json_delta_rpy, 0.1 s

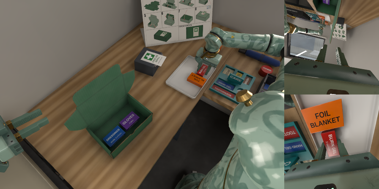R 402 -494 19, 1 0 -100, 100 2 1, 35. L 640 196 281, -11 -96 -24, 99 -11 -1, 30. Base. Camera 261 198 724, 36 -44 -82, -80 -60 -2

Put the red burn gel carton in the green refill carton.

{"right": {"position": {"x": 0.5, "y": 2.4, "z": 14.7}, "grip": 0.29}}
